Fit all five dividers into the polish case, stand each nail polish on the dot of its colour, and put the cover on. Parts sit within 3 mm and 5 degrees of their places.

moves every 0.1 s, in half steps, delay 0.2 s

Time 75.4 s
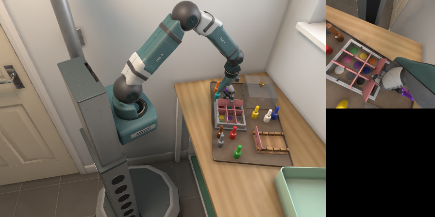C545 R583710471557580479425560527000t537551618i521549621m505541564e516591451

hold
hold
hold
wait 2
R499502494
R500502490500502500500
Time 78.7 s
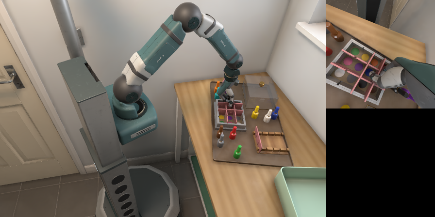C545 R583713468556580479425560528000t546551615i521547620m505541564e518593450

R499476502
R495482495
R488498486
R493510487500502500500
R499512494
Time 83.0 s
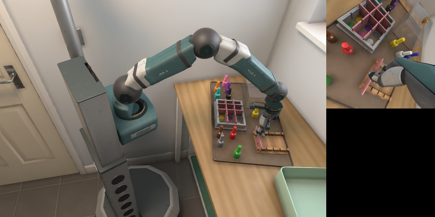C545 R606713412496581441529557577000t550550615i521548621m505541564e531602423

R498520500
R496510501500498498500
R498504500
R500500500500500500500
hold
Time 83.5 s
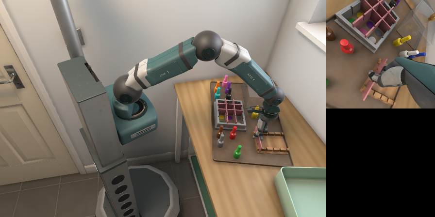C545 R606717412497581441529557577000t550550615i521548621m505541564e532604423

R500500500
Rt493500502
Rt489500502
Rt490500502
Rt490500501
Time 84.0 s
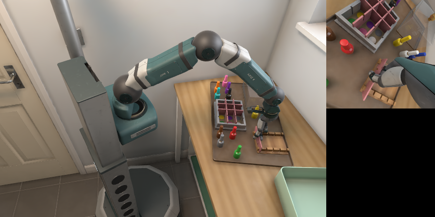C545 R606717412497581441529557577000t544550617i521548621m505541564e532604423

Rt490501501
Rt491501501
hold
hold
hold
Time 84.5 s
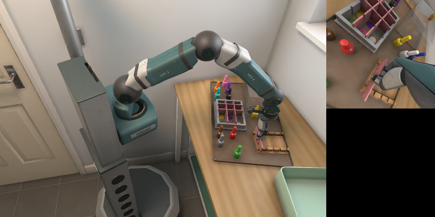C545 R606717412497581441529557577000t537550618i521548621m505541564e532604423

Ri500499499
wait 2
R500482500
R500464500
R500458498502508500500
R498464499502518501500
R496468499505528503500
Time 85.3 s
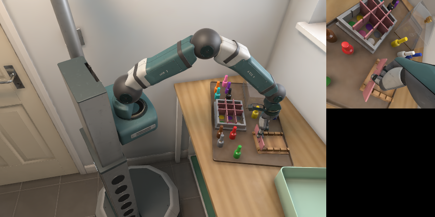C545 R605712412496581441531557576000t536550618i521548620m505541564e530601423

R492468502505534503500
R489468507505538503500
R484470512505538503500
R482474517505538505500
R478474520505538505500
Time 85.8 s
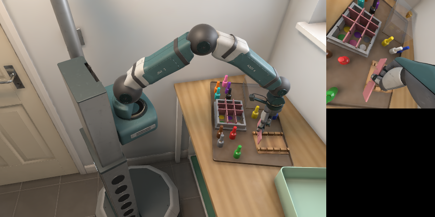C545 R602704413477583449551555566000t536550618i521548620m505541564e527598423

R473478523505538503500
R470480528505538503500
R468484531505538505500
R467486533503538505500
R466490535503538503500
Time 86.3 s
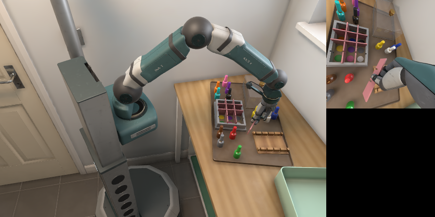C545 R595698420459584464569554547000t536550618i521548620m505541564e522592425

R464492536503538503500
R464496536503538503500
R466500535503540505500
R467502533503540505500
R467506533503538503500
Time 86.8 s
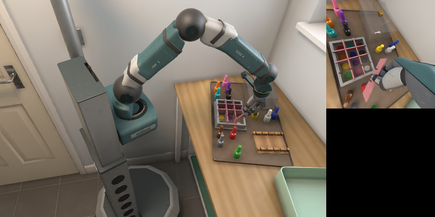C545 R585696430447583483580556522000t536550618i521548620m505541564e517587427

R468508531503538503500
R472512528501538504500
R477516522501538504500
R480518517501538504500
R484518512501536504500
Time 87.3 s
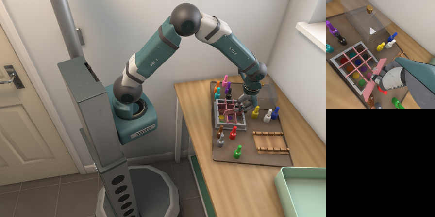C545 R577699439442581504581558495000t536550618i521548620m505541564e514585430

R490520509500532502500
R495518503500524502500
R496514501500514502500
R498508500500506500500
R500504500
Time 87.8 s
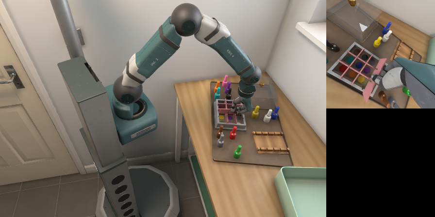C545 R574704441443580519576560475000t536550618i521548620m505541564e515586430

R500502500
hold
hold
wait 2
R498504500500506498500
R498510499501508496500
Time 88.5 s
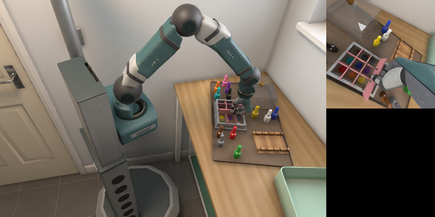C545 R574704441443580519576560475000t536550618i521548620m505541564e515586430

R498510499
R500506500500502500500
R500506500
R500506500
R498508500
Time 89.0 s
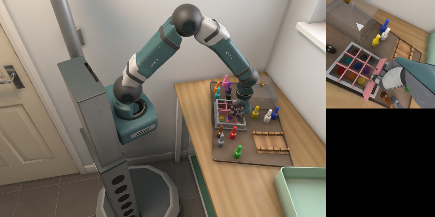C545 R574706441445581522576559472000t536550618i521548620m505541564e515586430

R500512502
R502512501
R502512501
hold
R500504500
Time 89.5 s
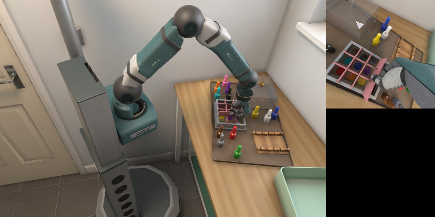C545 R574709442445581522576559472000t536550618i521548620m505541564e517587430

R499502496
R499502494
R498502499
R497500503
R496500501
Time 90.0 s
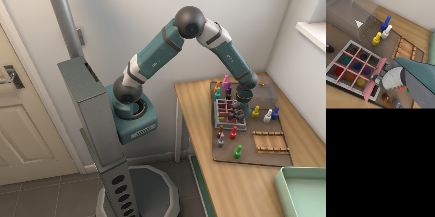C545 R574710441445581522576559472000t536550618i521548620m505541564e517588430

R497502497
R499502496500502500500
R500502498
R500502502
R503502503500498500500
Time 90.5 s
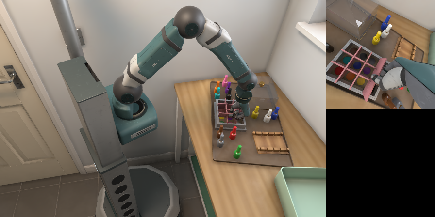C545 R574710441445581522575559471000t536550618i521548620m505541564e517587430

R503502503
hold
hold
hold
hold
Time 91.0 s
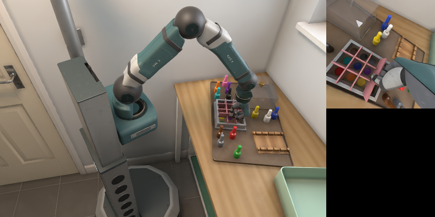C545 R574710441445581522576559472000t536550618i521548620m505541564e518588430

R501500504
R500502508500498500500
R501502512
R501502512500498500500
R502504508500498500500
R501506504
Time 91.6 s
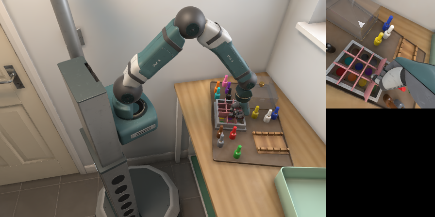C545 R574711443445581521576559472000t537550618i521548620m505541564e518588431

R500506500
R498506499
R498510500
R499512502
R501510504
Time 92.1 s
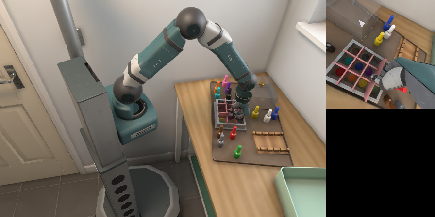C545 R574712443445581521576559473000t537550618i521548620m505541564e519589431

hold
R499504502
R499502502
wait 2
Rt503501499
hold
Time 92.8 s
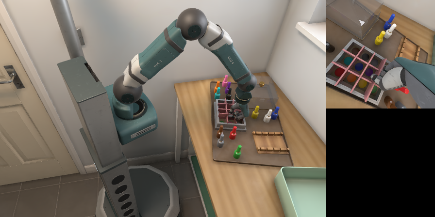C545 R575713443445581521576559473000t537550618i521547620m505541564e519590431

hold
Rt501500500
Rt502500500
Rt502499500
Rt503500499
Rt503500499
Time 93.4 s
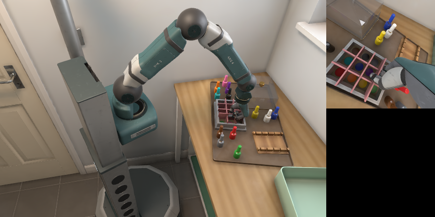C545 R574713443445581521576559473000t542549617i521547620m505541564e519590431

Rt503500499
Rt503500499
Rt503500499
Rt503500499
R500500500
R500490498500502502500t502500500
R501480496499502504500
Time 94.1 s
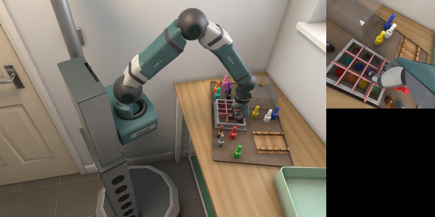C545 R574713443445581521576559473000t548549615i521547620m505541564e519590431

R507480502
R511486510500498502500
R509498512500496500500
R506508509
R503514503
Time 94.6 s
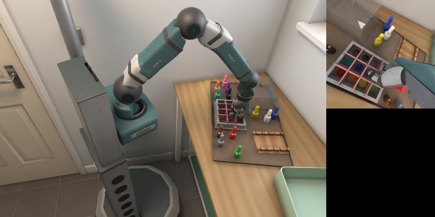C545 R576710444443580520575560473000t550549616i521547620m505541564e519589432

R502512500
R500506500
hold
hold
hold
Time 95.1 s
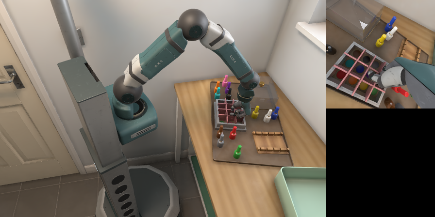C545 R576712445443580520575560473000t550549616i521547620m505541564e520590432

R499480496500498498500t472475509i500524506m500500534
R498460490500496492500t472472509m499527560
R495452470501494481500t478477506m499533554
R493456446501494471500t485491501m499525524
R492462419498496467500i500502500m500513506
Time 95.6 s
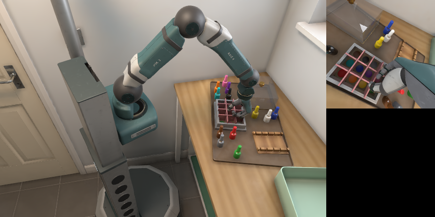C545 R576706442448583519580555476024t524525625i521569626m505559619e515585430

R492470401496500468500
R494480392494504468500
R493486390491508471500
R491494389489506472500
R491504391484504471500
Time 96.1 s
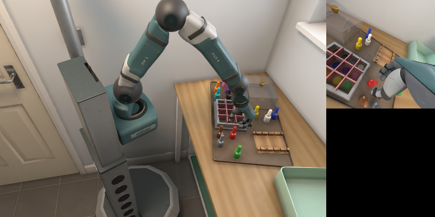C545 R575699418474595515592529473034t515522625i521571626m505571625e501576421

R492514411483500471500
R492520436483498473500
R495520462487496481500
R496514483491496490500
R499508494495496495500
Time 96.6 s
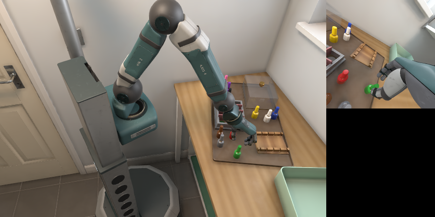C545 R574702398498600503595503470034t515522625i521571626m505571625e499576415

R500504498
hold
hold
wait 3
R500508500t500507500i500494500m500495500
R500518500
